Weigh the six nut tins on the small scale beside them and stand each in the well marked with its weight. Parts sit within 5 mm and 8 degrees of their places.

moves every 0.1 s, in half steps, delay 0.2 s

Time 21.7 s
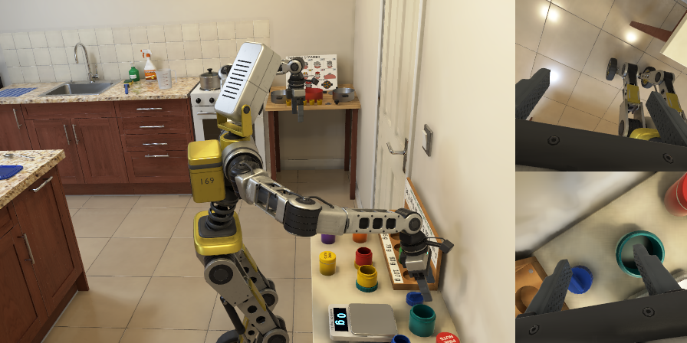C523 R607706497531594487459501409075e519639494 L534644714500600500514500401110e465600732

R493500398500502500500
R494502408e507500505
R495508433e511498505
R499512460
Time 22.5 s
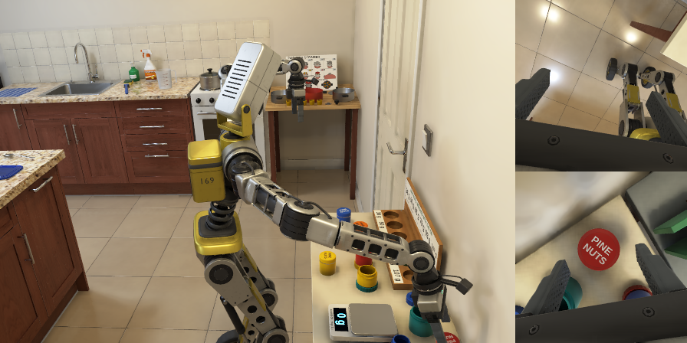C523 R604708466531594486458501409075e519640494 L534644714500600500514500401110e465600732

hold
hold
R502500501
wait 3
R504512501
R508524499
R514538498499500502500
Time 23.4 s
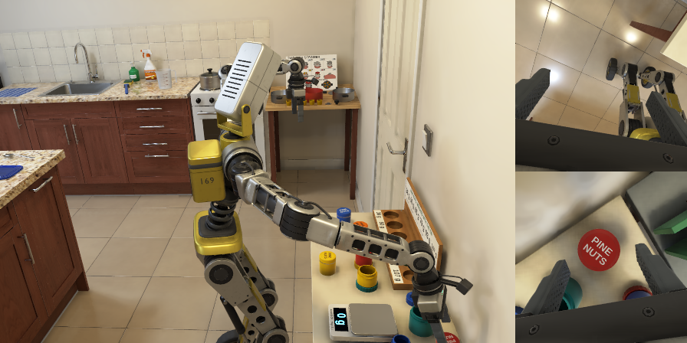C523 R604708466532594486458500409075e520640494 L534644714500600500514500401110e465600732

R515542496
R512536496
R508524499
R504512501
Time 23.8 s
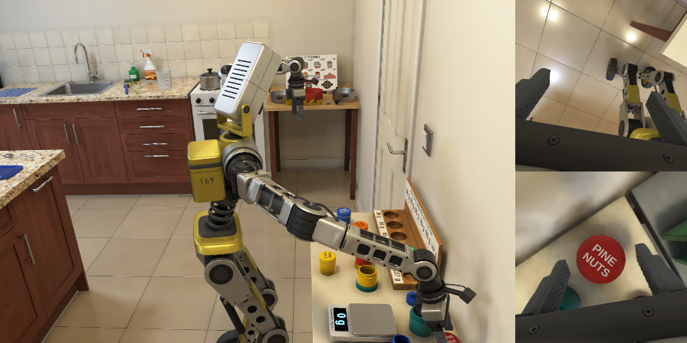C523 R607717466531594485458500409075e526644498 L534644714500600500514500401110e465600732

hold
hold
R498500499500502500460
R498500499500502500460
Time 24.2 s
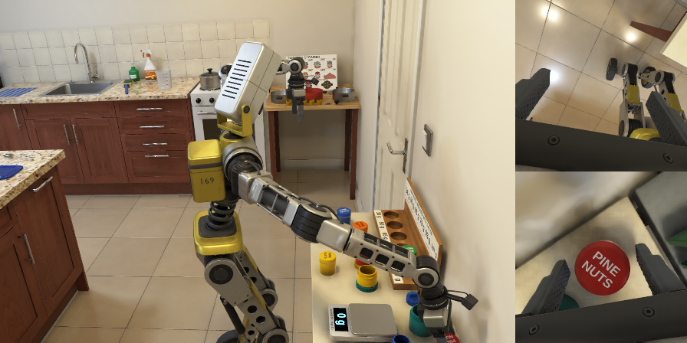C523 R608719466531594485458500409075e527645498 L534644714500600500514500401110e465600732

R500500500500500500460
R500500500500500500490
R500500500500500500490
R500500500500500500490
hold
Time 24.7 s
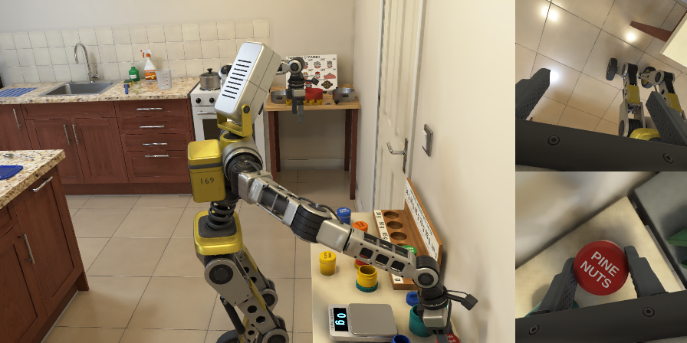C523 R608719465531594485457500410052e527645498 L534644714500600500514500401110e465600732

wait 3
R499480502
R495458504
R482438512500504500500
R467430523500512500500
R449440535500528500500
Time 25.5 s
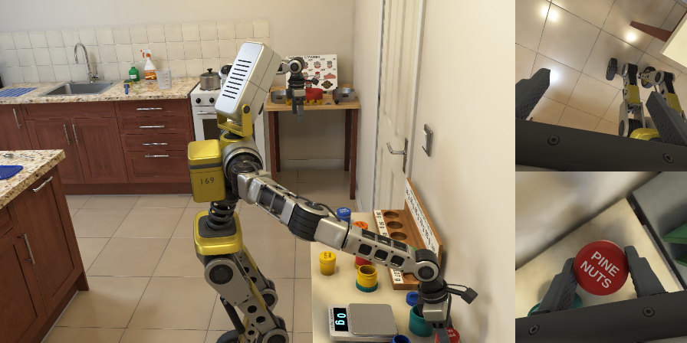C523 R606711467531594485456500410052e522641495 L534644714500600500514500401110e465600732

R436456546500542500500
R432474548500550500500
R432488548502552501500
R431498547502552501500
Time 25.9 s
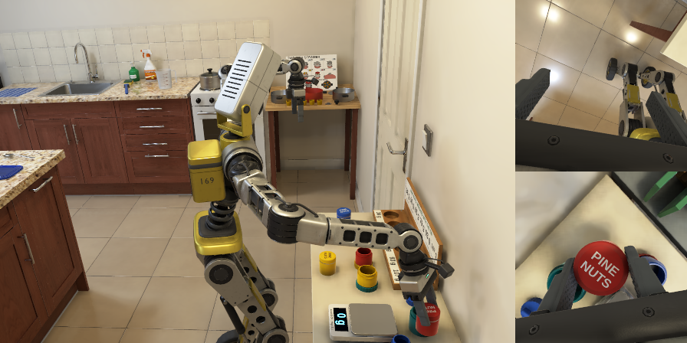C523 R593701476526594476433500426052e508639489 L534644714500600500514500401110e465600732

R430504549500552500500
R426506553500552500500
R422510556502550501500
R425520555502536501500
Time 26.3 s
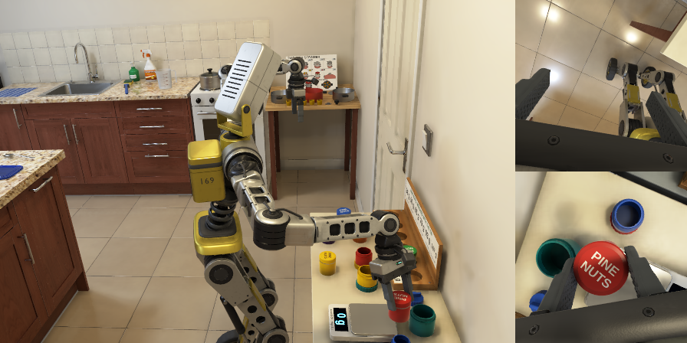C523 R578701487515594468410500457052e500642487 L534644714500600500514500401110e465600732

R431530550502520501500
R454534534
R479532517502502501500
R491522506
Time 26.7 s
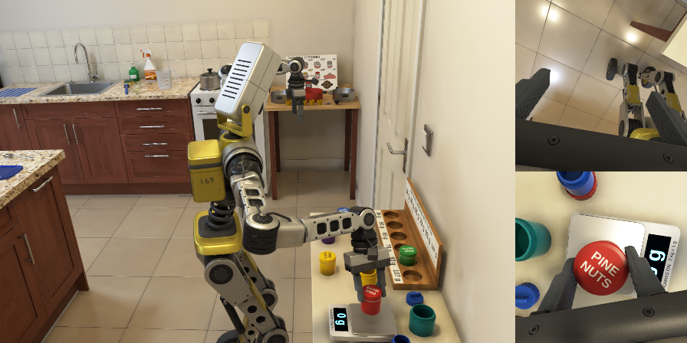C523 R564706497509594467403500474052e495643486 L534644714500600500514500401110e465600732

hold
hold
hold
R502506501
R502512501
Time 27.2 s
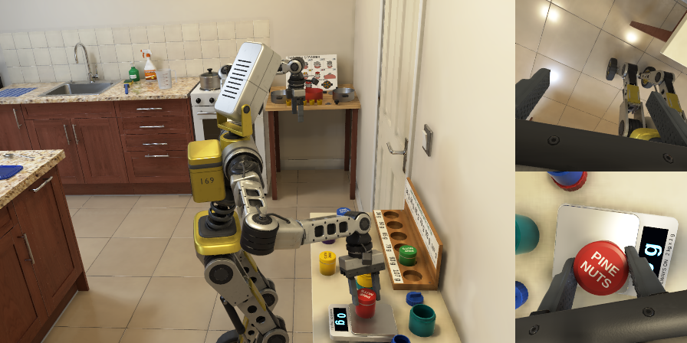C523 R563709498509594467403500475052e494643486 L534644714500600500514500401110e465600732

R500514500
R500512500
R500508500
R500504500500500500515
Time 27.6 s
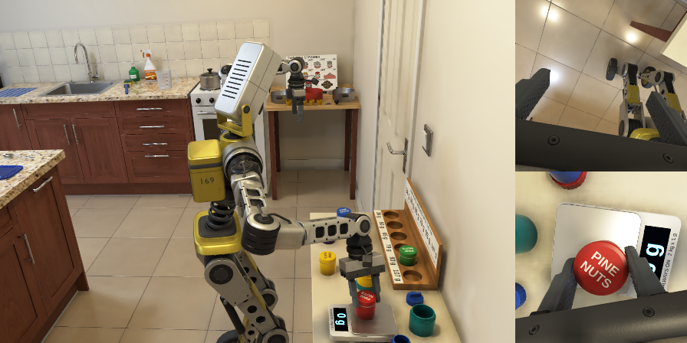C523 R563711498509594467403500475052e495643486 L534644714500600500514500401110e465600732

hold
hold
hold
hold
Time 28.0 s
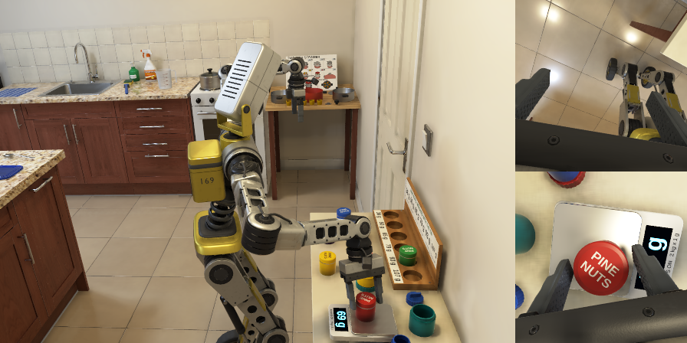C523 R563712498509594467403500475067e495643486 L534644714500600500514500401110e465600732

hold
hold
hold
hold
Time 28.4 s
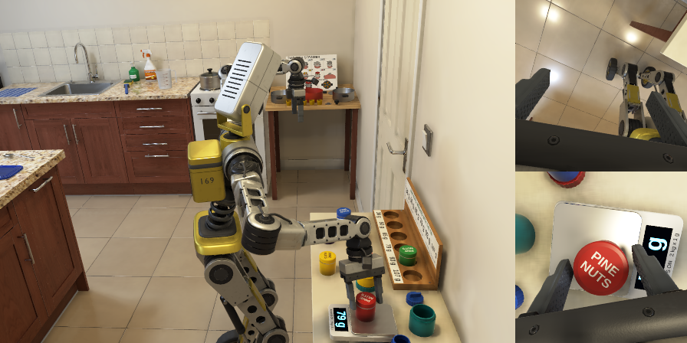C523 R563712498509594467403500475067e495643486 L534644714500600500514500401110e465600732

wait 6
R500500500500500500460
R500500500500500500460
R500500500500500500460
R500500500500500500490
R502492501500500500490
R502474504500500500490
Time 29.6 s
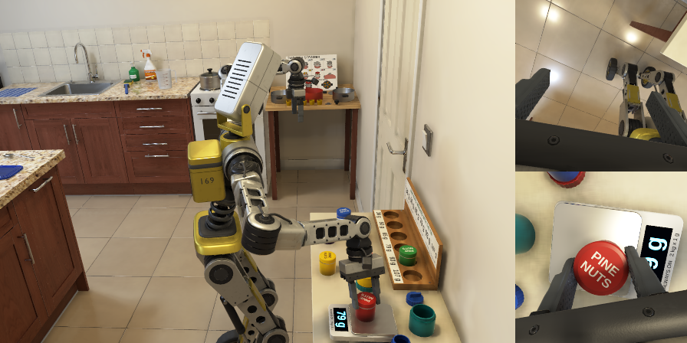C523 R563712498509594467403500475053e495643486 L534644714500600500514500401110e465600732

R510454517500498500500
R524440539500496500500
R535440561500488500500
R546450578500478500500
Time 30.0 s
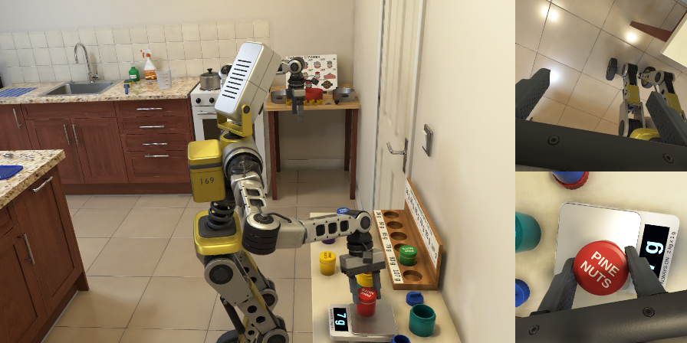C523 R565705501509594467404500474053e498642487 L534644714500600500514500401110e465600732

R551464587500470500500e574470523 Le498500499
R556476590500464500500
R558482592498462499500
R556490595500460500500
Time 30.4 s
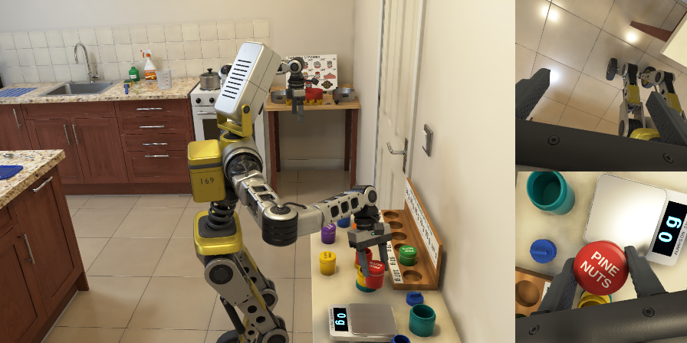C523 R576695518515594469410500456053e513636491 L534644714500600500514500401110e465600732

R556492595500458500500
R556494595500456500500
R557494596501458498500
R557496596500460500500e560482557
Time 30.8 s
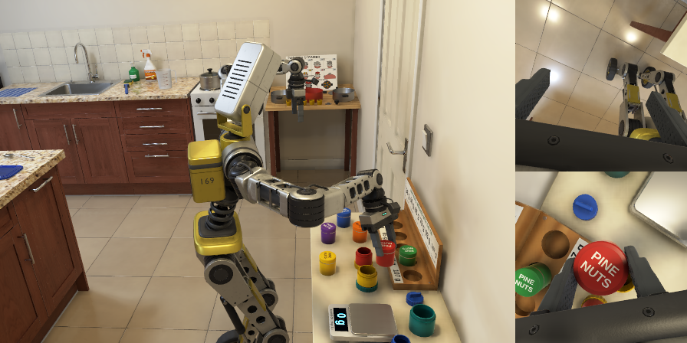C523 R588693539523594475428499431053e529632501 L534644714500600500514500401110e465599732

R556496595500462500500e559484563
R556498595500466500500e553490564
R554510591501472498500e553500571
R550528586501480498500
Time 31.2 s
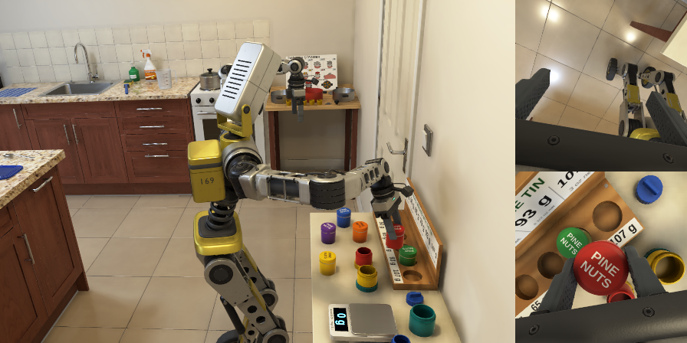C523 R601692560529594482451499413053e543629515 L534644714500600500514500401110e465599732

R543548571500490500500
R532566552
R518570530501500498500
R508560513
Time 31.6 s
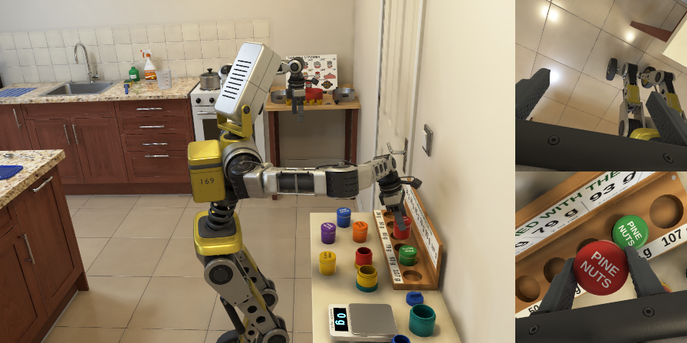C523 R612700577531594486463499407053e553633530 L534644714500600500514500401110e465600732

R502538501
R500516500
hold
hold
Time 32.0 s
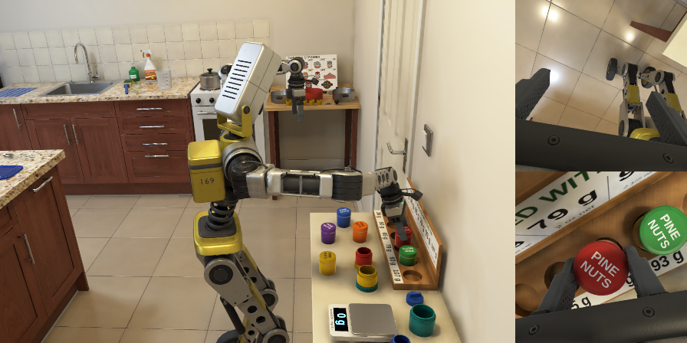C523 R613711580532594487463500407053e554638532 L534644714500600500514500401110e465600732

hold
hold
hold
R500498497
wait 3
R500506500
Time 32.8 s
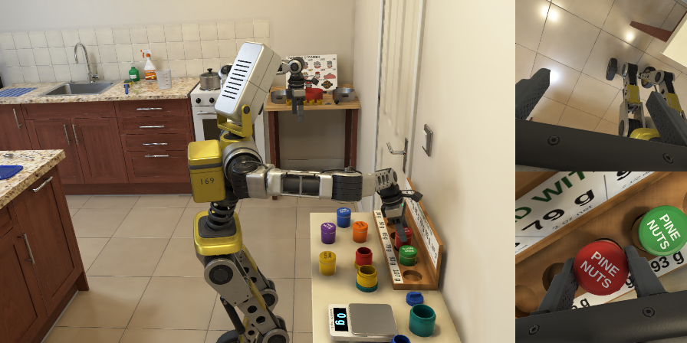C523 R613711580532594487463500407052e554638532 L534644714500600500514500401110e465600732

R502514501
R502518501
R500518500
R499518502
R499518502
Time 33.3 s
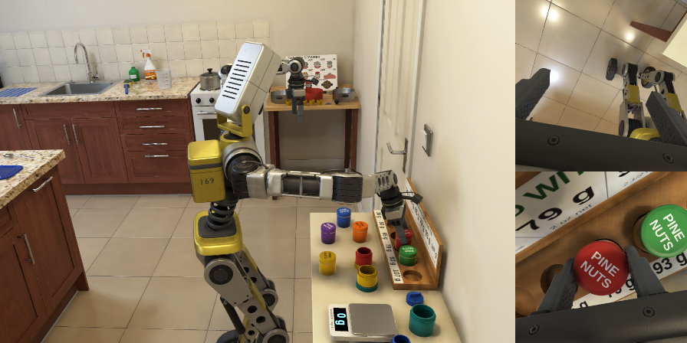C523 R614714580532594487463500407052e554639533 L534644714500600500514500401110e465600732

R500514500
R500510500
hold
hold
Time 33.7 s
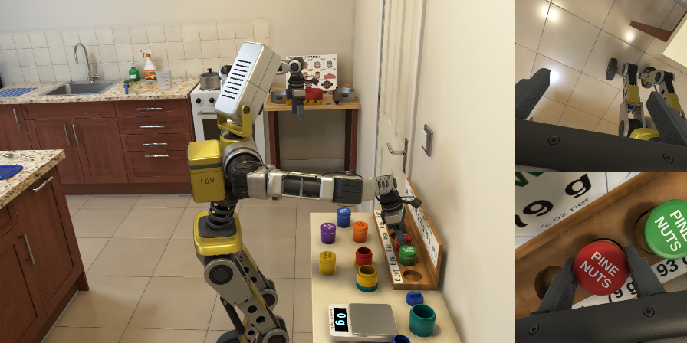C523 R613717580532594487463500407052e555641533 L534644714500600500514500401110e465600732

hold
R500502500500500500510
R500500500500500500508
hold
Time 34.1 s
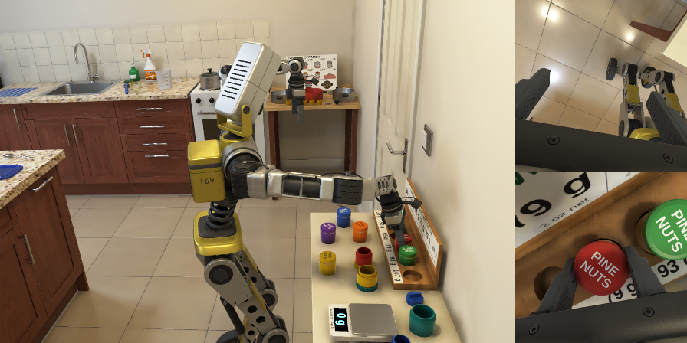C523 R613718580532594487463500407062e555641533 L534644714500600500514500401110e465600732

hold
R500490500
R500472500
R498456499
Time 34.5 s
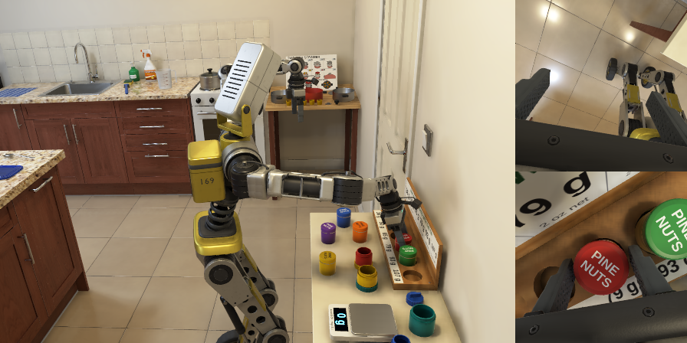C523 R613717580532594487463500407060e555641533 L534644714500600500514500401110e465600732

R492448497
R479458495500508500503
R459476489500518500500
R438490481500528500500e489484478
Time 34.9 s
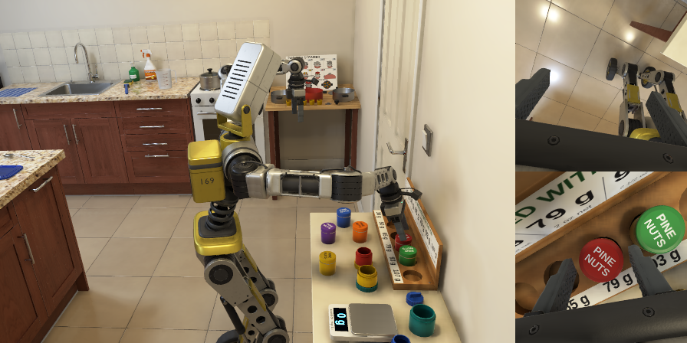C523 R611707579532594486461500408063e553636531 L534644714500600500514500401110e465600732

R418498477500540500500e487484476
R409502476500548500504
R412502475500552503500
R417502476500552503500
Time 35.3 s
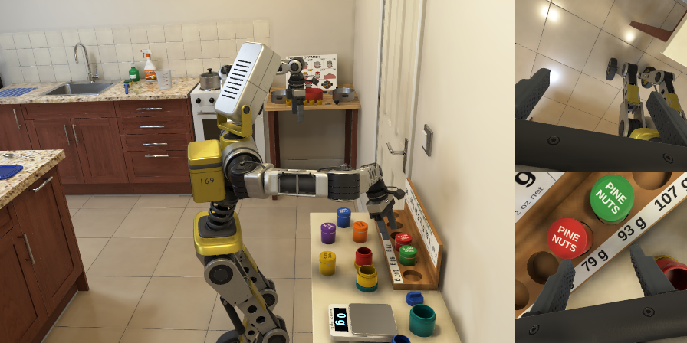C523 R595706575527594478437500423068e550633525 L534644714500600500514500401110e465600732

R418502477500552500500
R420502478500550500505
R420502478500550500500
R417502479499552502500
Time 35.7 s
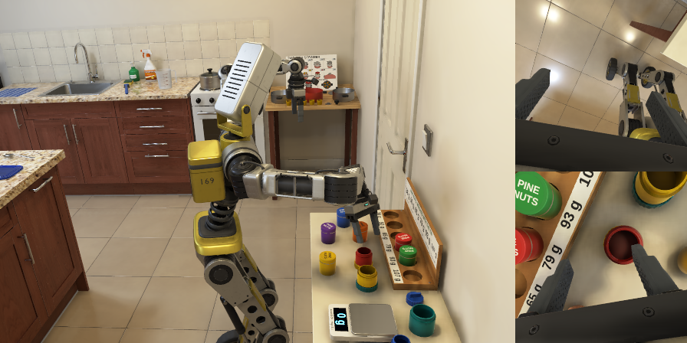C523 R576706570517594470412500452073e548633521 L534644714500600500514500401110e465600732

R413502478500552503500e489500485
R412502480502548501505
R410502479500546500500
R425506482500536500500
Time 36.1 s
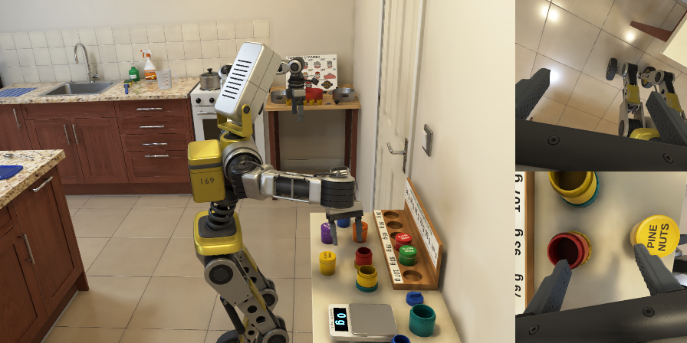C523 R558706566504594466401500488078e545634516 L534644714500600500514500401110e465599732

R451512490500524500500
R475512494500514500500
hold
hold
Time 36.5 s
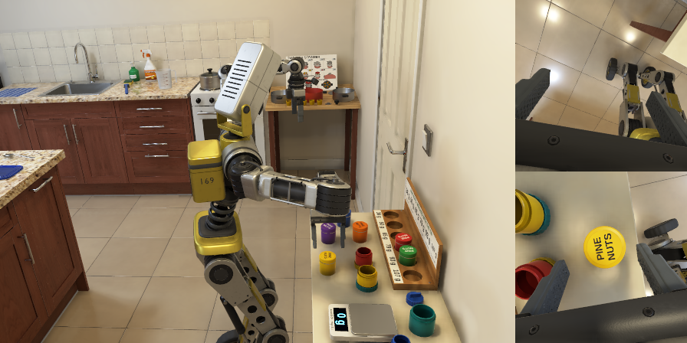C523 R546708563498594466400501508078e543636513 L534644714500600500514500401110e465599732

hold
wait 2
R502502501
hold
hold
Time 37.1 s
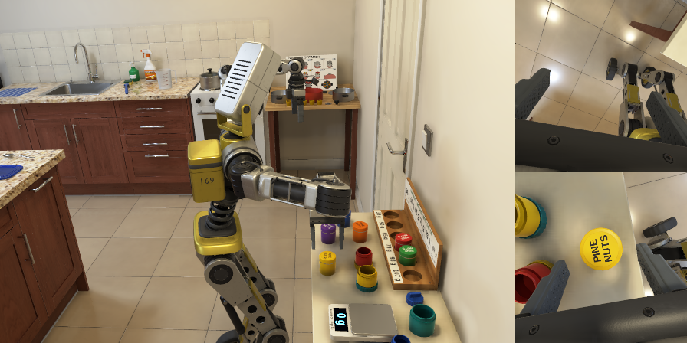C523 R546708563497594466400500509078e543636513 L534644714500600500514500401110e465599732

hold
R498512496
R499524492
R498534486499500502500
R497540483
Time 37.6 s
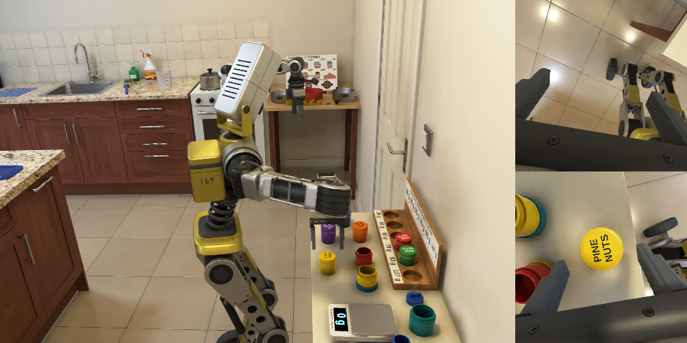C523 R545710563497594466400500509078e542638512 L534644714500600500514500401110e465599732

R499536484
R500524490
R501510496
hold
